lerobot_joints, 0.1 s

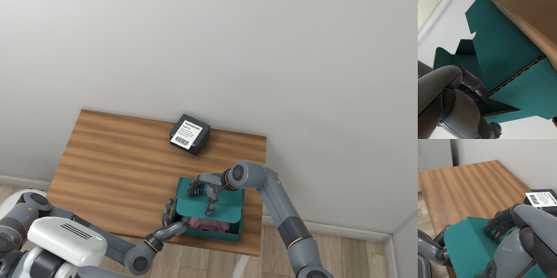R joints 51 77 -58 99 -64 61 165, 481 -159 174, -42 15 -90, 67 72 -19, 72, tips 17 2 123, 28 91 125, 6 91 125, -17 92 121. L joints 46 25 -99 91 -68 -76 36, 489 -85 109, 97 21 15, -19 97 -15, 25, tips 17 -26 123, 25 -67 125, 6 -68 125, -14 -68 121. Torso joints 637. Base. Camera -112 -246 1323, 58 9 -81, 25 -97 8
{"right_j1.pos": 51.1, "right_j2.pos": 77.3, "right_j3.pos": -58.1, "right_j4.pos": 98.6, "right_j5.pos": -64.3, "right_j6.pos": 60.9, "right_j7.pos": 164.9, "right_grip.pos": 75, "right_thumb_x.pos": 16.9, "right_thumb_y.pos": 2.0, "right_thumb_z.pos": 123.2, "right_index_x.pos": 27.6, "right_index_y.pos": 90.8, "right_index_z.pos": 124.6, "right_middle_x.pos": 5.6, "right_middle_y.pos": 91.1, "right_middle_z.pos": 124.5, "right_ring_x.pos": -16.6, "right_ring_y.pos": 91.8, "right_ring_z.pos": 121.3, "left_j1.pos": 46.1, "left_j2.pos": 25.4, "left_j3.pos": -99.3, "left_j4.pos": 91.0, "left_j5.pos": -68.0, "left_j6.pos": -76.0, "left_j7.pos": 35.9, "left_grip.pos": 27, "left_thumb_x.pos": 17.0, "left_thumb_y.pos": -25.5, "left_thumb_z.pos": 123.2, "left_index_x.pos": 25.4, "left_index_y.pos": -67.3, "left_index_z.pos": 124.7, "left_middle_x.pos": 5.6, "left_middle_y.pos": -67.7, "left_middle_z.pos": 124.7, "left_ring_x.pos": -14.5, "left_ring_y.pos": -68.0, "left_ring_z.pos": 121.2, "t1.pos": 637.0, "forward.pos": 0.0, "left.pos": 0.0, "turn_left.pos": 0.0}

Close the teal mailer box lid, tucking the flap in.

{"right_j1.pos": 51.1, "right_j2.pos": 77.3, "right_j3.pos": -58.2, "right_j4.pos": 98.6, "right_j5.pos": -64.4, "right_j6.pos": 61.0, "right_j7.pos": 164.9, "right_grip.pos": 76, "right_thumb_x.pos": 17.0, "right_thumb_y.pos": 1.7, "right_thumb_z.pos": 123.2, "right_index_x.pos": 27.6, "right_index_y.pos": 90.5, "right_index_z.pos": 124.5, "right_middle_x.pos": 5.6, "right_middle_y.pos": 91.0, "right_middle_z.pos": 124.8, "right_ring_x.pos": -16.4, "right_ring_y.pos": 91.3, "right_ring_z.pos": 121.3, "left_j1.pos": 45.9, "left_j2.pos": 25.3, "left_j3.pos": -99.4, "left_j4.pos": 91.2, "left_j5.pos": -68.2, "left_j6.pos": -76.2, "left_j7.pos": 35.6, "left_grip.pos": 27, "left_thumb_x.pos": 16.9, "left_thumb_y.pos": -25.7, "left_thumb_z.pos": 123.2, "left_index_x.pos": 25.3, "left_index_y.pos": -68.1, "left_index_z.pos": 125.2, "left_middle_x.pos": 5.6, "left_middle_y.pos": -67.9, "left_middle_z.pos": 124.7, "left_ring_x.pos": -14.3, "left_ring_y.pos": -67.9, "left_ring_z.pos": 121.3, "t1.pos": 637.0, "forward.pos": 0.1, "left.pos": 0.0, "turn_left.pos": 0.0}
